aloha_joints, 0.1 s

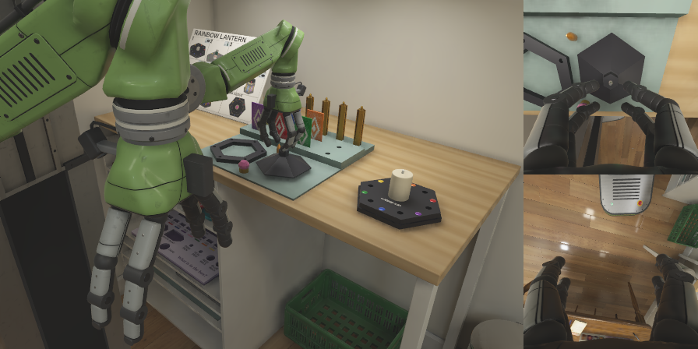R joints -11 -53 93 79 105 165 26, 362 -140 225, 0 0 -100, 0 100 0, 126, tips 18 -74 147, 18 74 147, -18 74 147, -18 -74 147. L joints 70 -30 57 79 130 134 -135, 191 507 88, -1 0 -100, 96 -26 -1, 33, tips 19 25 146, 18 -24 146, -18 -24 147, -18 25 146. Torso joints 836. Base. Camera 586 -384 501, -40 79 -46, 89 45 1
[1.223, -0.517, 0.986, 1.375, 2.266, 2.343, -2.361, 0.26, 0.019, 0.025, 0.146, 0.018, -0.024, 0.146, -0.018, -0.024, 0.147, -0.018, 0.025, 0.146, -0.199, -0.922, 1.616, 1.370, 1.828, 2.880, 0.457, 1.00, 0.018, -0.074, 0.147, 0.018, 0.074, 0.147, -0.018, 0.074, 0.147, -0.018, -0.074, 0.147, 0.836, 0.000, 0.000, 0.000]

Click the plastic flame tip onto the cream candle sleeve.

[1.224, -0.504, 0.940, 1.380, 2.303, 2.290, -2.325, 0.26, 0.019, 0.025, 0.146, 0.018, -0.025, 0.146, -0.018, -0.025, 0.147, -0.018, 0.025, 0.146, -0.200, -0.922, 1.616, 1.370, 1.828, 2.880, 0.457, 1.00, 0.018, -0.074, 0.147, 0.018, 0.074, 0.147, -0.018, 0.074, 0.147, -0.018, -0.074, 0.147, 0.836, 0.000, 0.000, 0.000]
